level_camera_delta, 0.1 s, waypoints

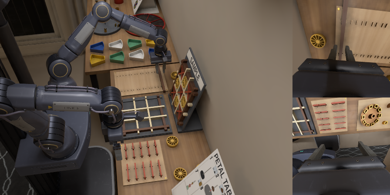R -128 834 585, 0 100 0, 13 0 -99, 110. L 49 1020 1202, 0 100 1, -99 0 -13, 26. Base. Camera 1073, -2 72 70, 100 3 0

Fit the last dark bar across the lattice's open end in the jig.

R500500500500500500500 L499525501500499499500 B500500500
